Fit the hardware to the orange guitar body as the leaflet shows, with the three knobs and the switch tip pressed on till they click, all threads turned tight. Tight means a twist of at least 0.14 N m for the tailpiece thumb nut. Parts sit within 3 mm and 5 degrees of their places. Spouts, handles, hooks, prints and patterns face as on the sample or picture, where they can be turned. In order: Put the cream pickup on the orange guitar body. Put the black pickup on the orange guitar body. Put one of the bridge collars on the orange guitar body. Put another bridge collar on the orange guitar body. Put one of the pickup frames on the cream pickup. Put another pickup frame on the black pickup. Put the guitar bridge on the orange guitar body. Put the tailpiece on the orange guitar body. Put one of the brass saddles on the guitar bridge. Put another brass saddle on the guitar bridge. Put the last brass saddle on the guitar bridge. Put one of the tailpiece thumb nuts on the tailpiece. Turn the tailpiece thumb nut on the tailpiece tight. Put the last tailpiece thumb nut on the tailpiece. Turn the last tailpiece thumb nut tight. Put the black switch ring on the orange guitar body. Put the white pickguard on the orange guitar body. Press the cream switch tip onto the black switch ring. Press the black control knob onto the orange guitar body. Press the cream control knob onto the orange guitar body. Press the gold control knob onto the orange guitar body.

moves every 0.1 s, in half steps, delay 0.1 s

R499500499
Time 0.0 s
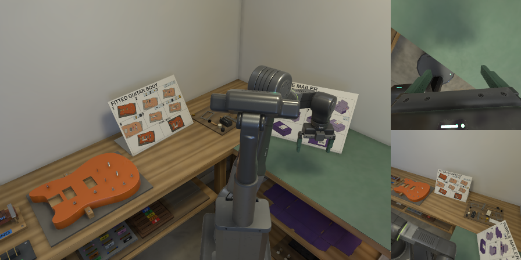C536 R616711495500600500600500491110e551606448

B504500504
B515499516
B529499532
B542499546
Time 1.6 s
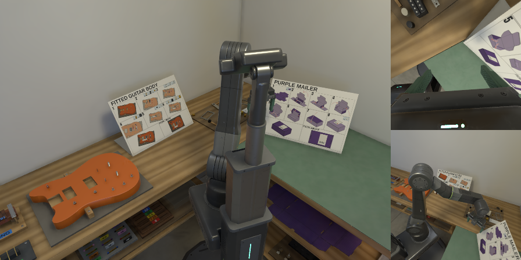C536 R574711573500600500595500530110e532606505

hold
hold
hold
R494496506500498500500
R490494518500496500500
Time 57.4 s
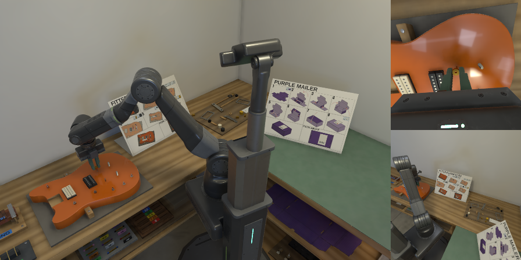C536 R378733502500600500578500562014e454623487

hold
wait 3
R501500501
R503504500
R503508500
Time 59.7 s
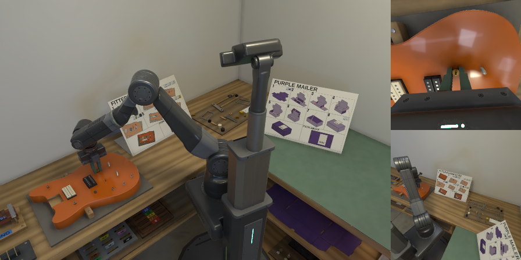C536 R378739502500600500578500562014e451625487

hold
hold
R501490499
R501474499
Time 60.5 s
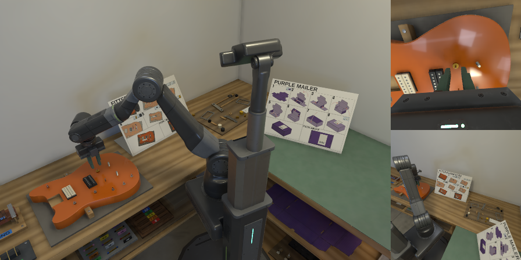C536 R379729502500600500578500562023e455622487

R542492546501504501500
R558498563503506500500
R572498572503508500500
R576500576503508500500
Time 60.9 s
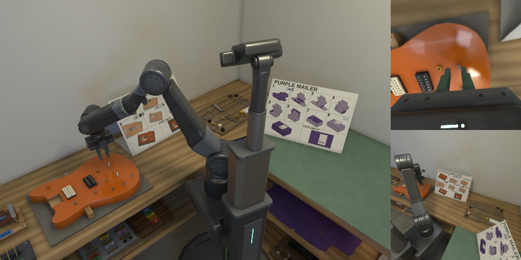C536 R389727513500600501581500559023e462617491

R576498576503508500500
R573498576503508500500
R575498575503508500500
R576500574503508500500
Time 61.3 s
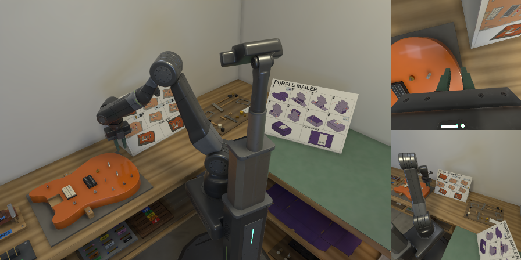C536 R405727530499600503584499554023e471613497

R576498574504510501500
R576498574504510501500
R576498574503508500500
R578500575503508500500
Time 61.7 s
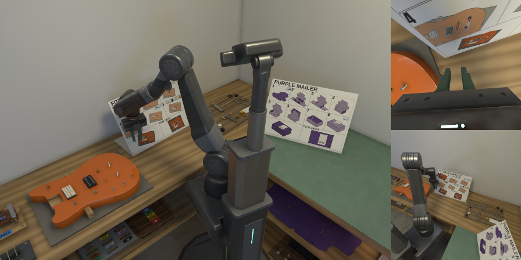C536 R422727547498600505588499548023e480610502

R575498575503508500500
R576498574503508500500
R576498574504508499500
R576498574504508499500
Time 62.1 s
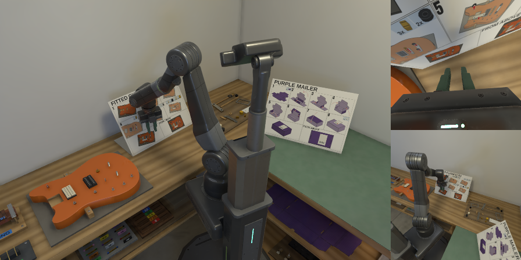C536 R438727563498600506591499542023e486608508

R576498574503508500500
R576498574504508501500
R576500574504508501500
R576500574503508500500
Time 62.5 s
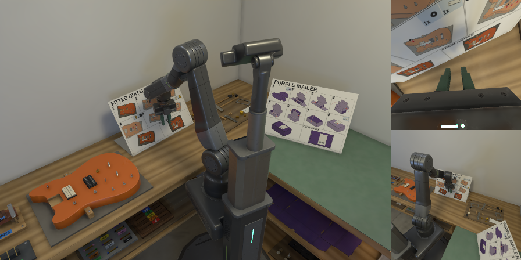C536 R455727579498600509593499537023e492608514

R575498575503508500500
R574498574503510500500
R574498574504510499500
R573498576504508499500
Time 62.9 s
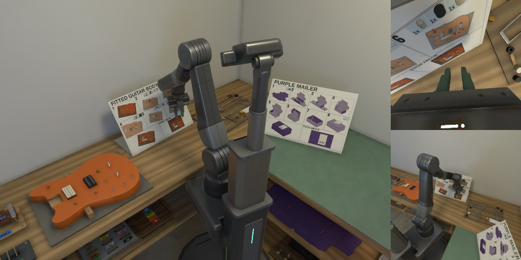C536 R471727596498599510595499530023e496609522

R575498575503508500500
R574500574503508500500
R574498574503508500500
R572498575504508501500
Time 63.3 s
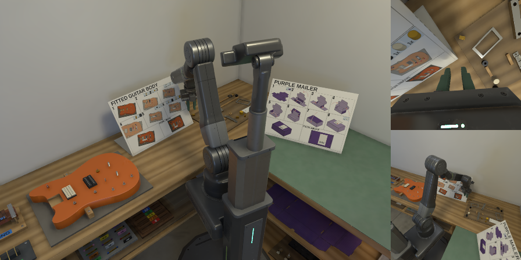C536 R487727613499599512597498524023e500612531

R572498575506508500500
R571498576504508499500
R571498576503508500500
R571500576503508500500
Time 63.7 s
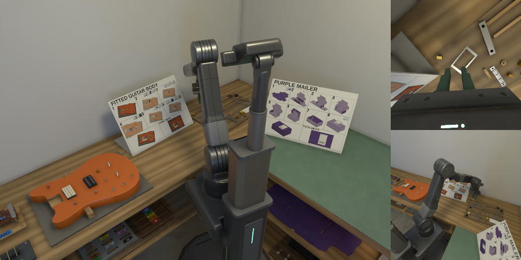C536 R503727630499599514598498519023e505617542

R571498576503510500500
R569498578503510500500
R568498579504508501500
R566498578504508501500
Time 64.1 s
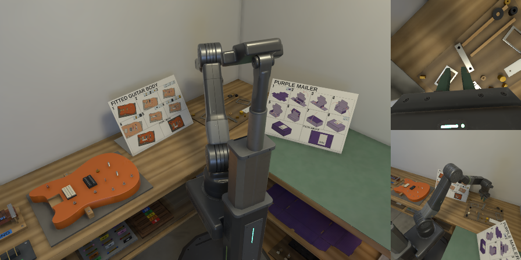C536 R519727647499599516599499512023e510625555

R565498579503508500500
R565498579504508499500
R564498580504508499500
R564498580503508500500
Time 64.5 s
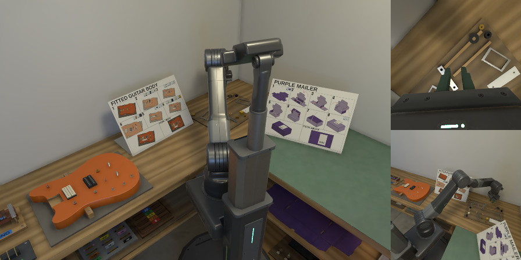C536 R533727665500598518600499506023e517636567

R562506582504508501500
R561520583504508501500
R554538573503508500500
R541554557504506499500
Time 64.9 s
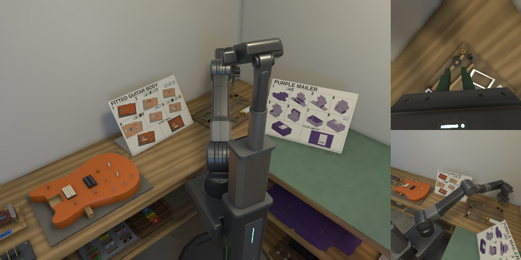C536 R547730684500598519600500500023e524655581

R526548536504504499500
R511530514
R503514503
R499504499
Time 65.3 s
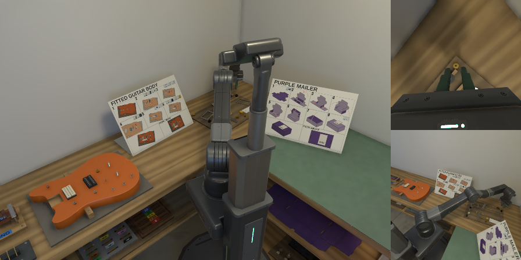C536 R552740691501598521600500497023e527672589

hold
hold
hold
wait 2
R497496494
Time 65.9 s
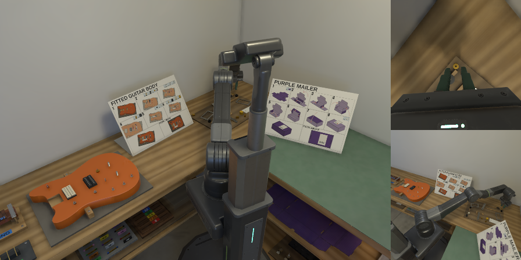C536 R552740691501598521600500497023e527673589

R496496493
hold
hold
hold
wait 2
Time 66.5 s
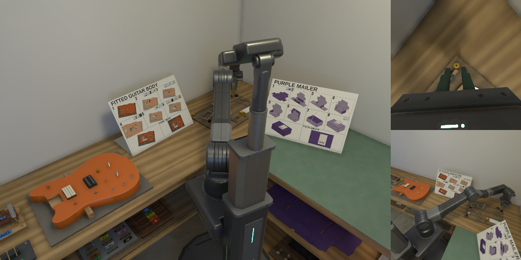C536 R552740690501598521600500497023e527672589

hold
R499502499
R500508500
R500520500
R500530503
R500534506
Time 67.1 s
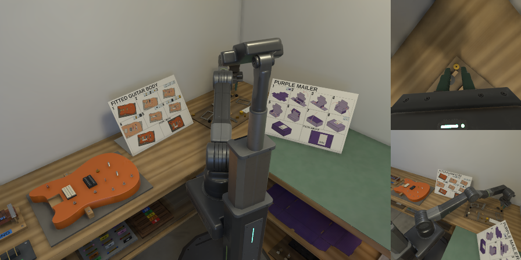C536 R552742691501598521600500497023e527673589

R500532506
R501524501
R500510500
R499502499
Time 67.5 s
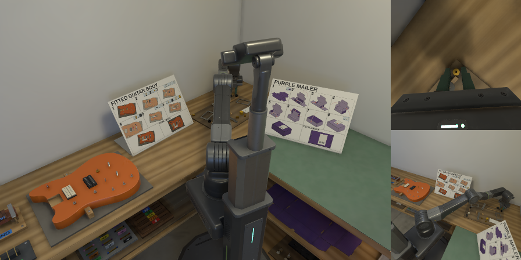C536 R552750692501598521600500497023e527679591

hold
hold
R500498497500500500477
hold
hold
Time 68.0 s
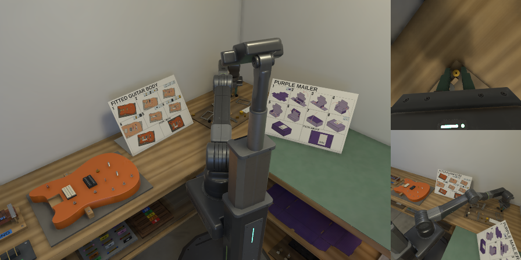C536 R552750693501598521600500497023e527680591

hold
R499496496
R499486496
R497468497
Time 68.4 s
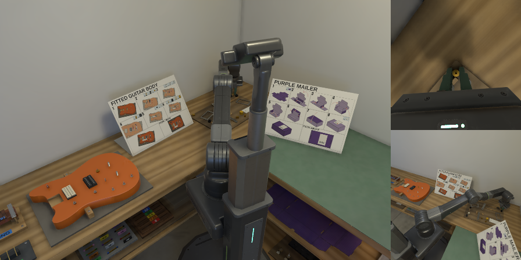C536 R552750692501598521600500497015e527680591

R497440497
R495418491
R482408473
R466416453
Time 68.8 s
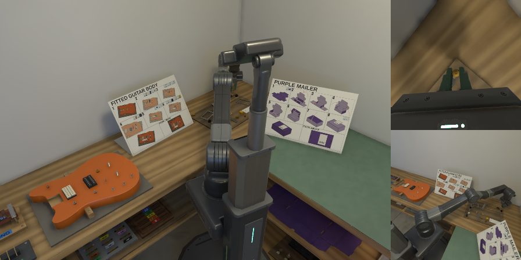C536 R552739692501598521600500497015e527675590

R448442434500498500500
R438474418
R434492411499498501500
R432498410499496501500
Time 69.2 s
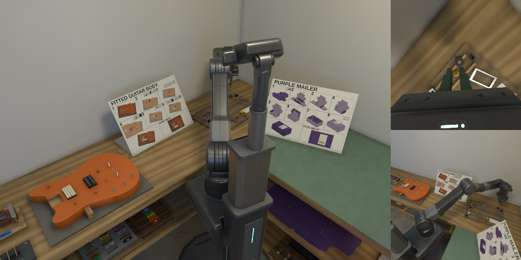C536 R541727679501598521600500498015e521650578

R431500411
R431500411499498499500
R432498410499498499500
R434498411500498500500
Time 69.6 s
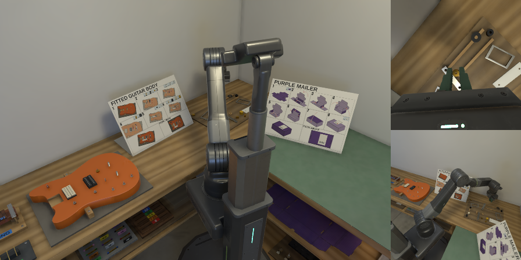C536 R527727660500598521600500500015e514632563

R432498412499498501500
R432498412499496501500
R432498412
R432498412500498500500
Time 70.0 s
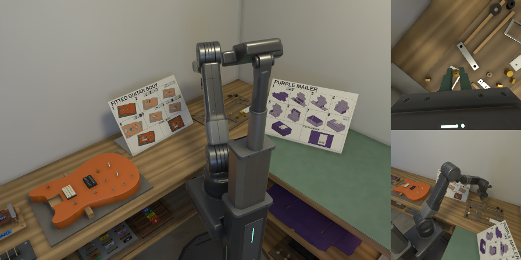C536 R512727641500598521600500502015e508621550

R432500412500498500500
R432500412
R434498411499498501500
R434498411499496501500
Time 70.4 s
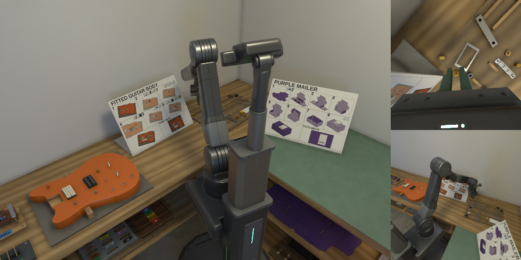C536 R497727622500598521600500503015e503614536

R432500412500496500500
R434500414
R435498412499498501500
R434498414499496501500
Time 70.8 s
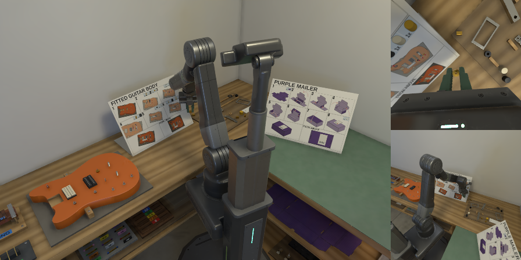C536 R482727603499598521600499505015e500609523

R432498412
R432500412
R435500412499498501500
R435500412499496501500
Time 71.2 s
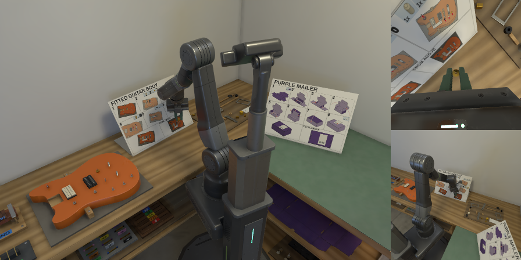C536 R467727584499598521600499507015e498606512

R434498414
R432500415500498500500
R434500414499496501500
R432500412
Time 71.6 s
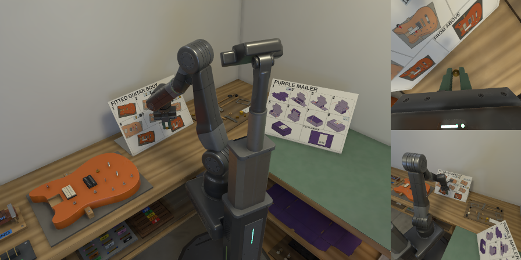C536 R453727565499598521600499509015e496605503

R432500412499498501500
R432500415
R432500415499496501500
R432500415
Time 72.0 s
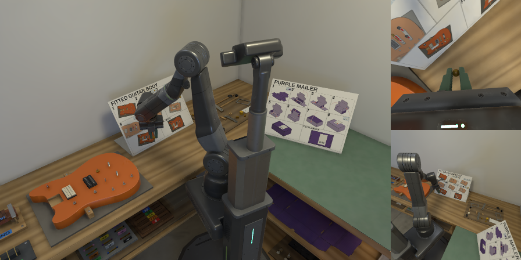C536 R438727546498598521599500511015e493605497

R431498414497498500500
R432500412499498499500
R432500412500498500500
R432500415499496501500
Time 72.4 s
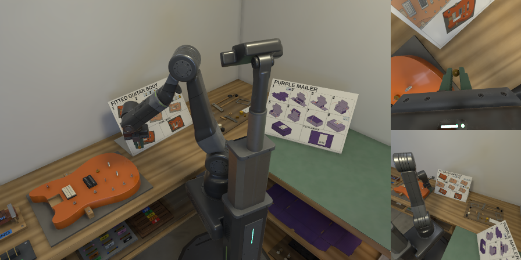C536 R423727527498598521599499513015e487606492

R432500415
R432500415499498501500
R432500415499498501500
R435500415499498501500
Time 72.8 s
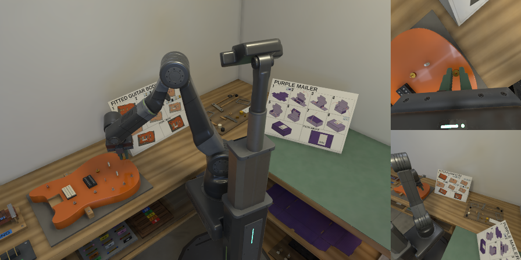C536 R408727508497598521599500515015e478609485

R438510418499496501500
R443520427
R460524450
R479522473
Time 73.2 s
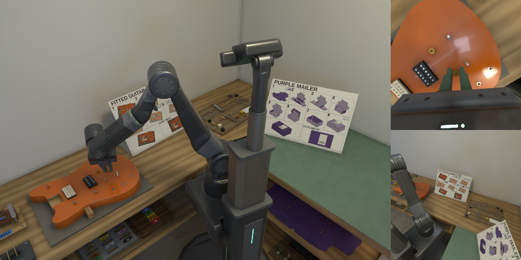C536 R394729490496598521599500517015e468614477

R495512491
hold
hold
hold
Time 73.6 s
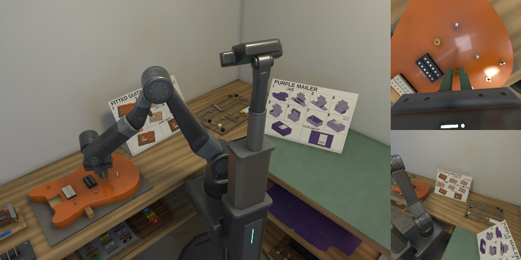C536 R391733487496598520599500517015e465617475

hold
R501500501
R501500504
R504500504
R503500503
hold
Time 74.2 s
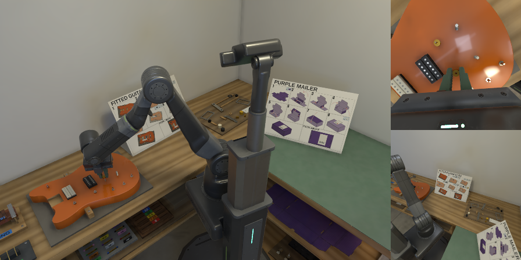C536 R391733487496598520599500517015e465617476

hold
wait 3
R503500500
R503504500
R503506500
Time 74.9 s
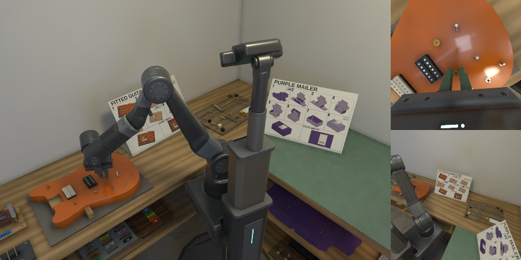C536 R391733487496598520599500517015e465617476

R501508501
R501508501
R501508501
R501508499
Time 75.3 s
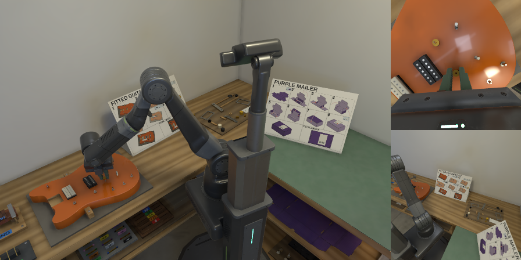C536 R391735487496598520599500517015e464617475

R503510500
R501510501
R501508501
R501508501
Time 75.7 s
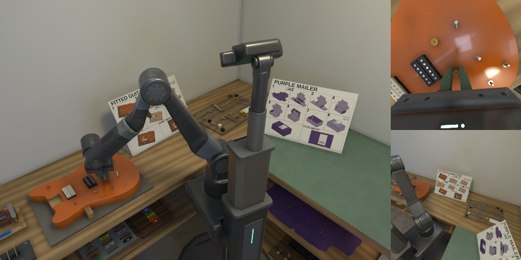C536 R391737487496598520599500517015e462618475

R503510500
hold
R500502500
hold
hold
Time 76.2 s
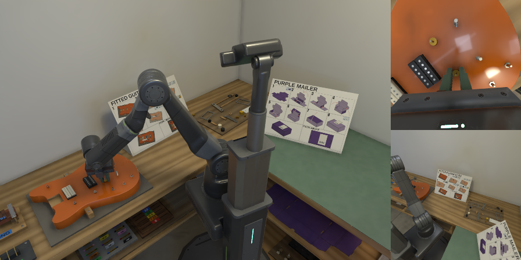C536 R391739487496598521599500517015e461619475

R501500501
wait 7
R501498501500500500510
R501498501500500500508
hold
hold
R503496500
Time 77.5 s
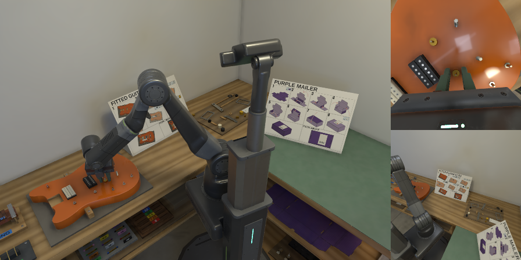C536 R391739487496598520599500517025e461619475

R503480500
R500462500
R501448501
R507446507
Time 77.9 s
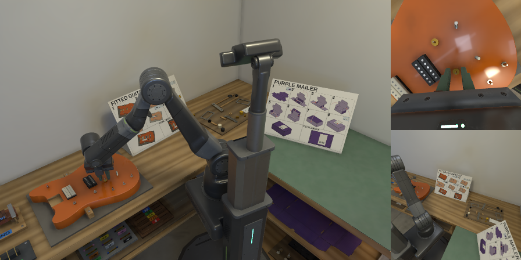C536 R391735487496598520599500517023e464617475

R521464522499496499500
R539488540499494499500
R557500559499492499500
R571500571499490499535
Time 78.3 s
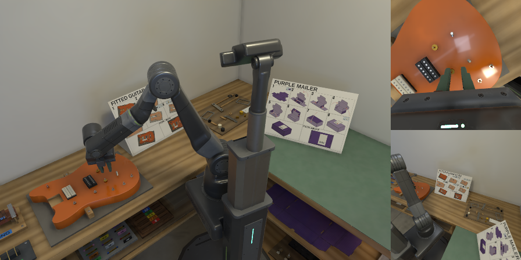C536 R396727492496598520598500519023e471613479

R576498576499490499500
R578498578499490499500
R576498579499490499500
R575498578499490499500
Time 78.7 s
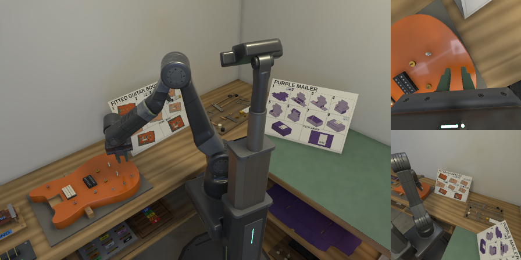C536 R412727508496598518596499527028e482608486

R576498576497490497500
R576500576497490497500
R576500576499490499500
R576498576500490497500
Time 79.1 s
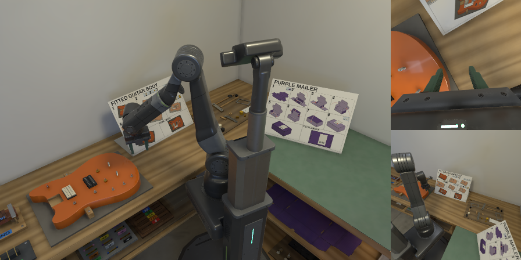C536 R428727525496599515594499534058e492605492

R576498576500490497500
R575500578499490499500
R575500578499490499500
R575498578500490497500
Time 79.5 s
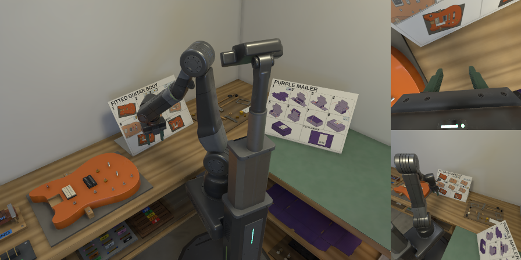C536 R444727542495599513591499542058e499603495

R575498578500490497500
R576500576497490497500
R576500579497490497500
R576498579500490497500
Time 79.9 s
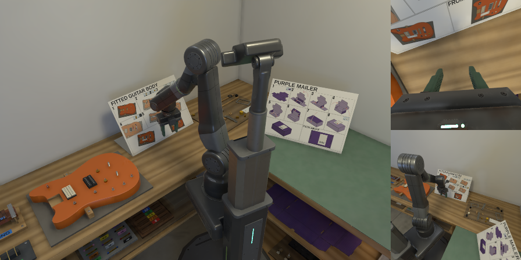C536 R461727558495599511587499549058e503603500

R575498578500490497500
R575498578500488497500
R575500578497488497500
R575500578497490497500
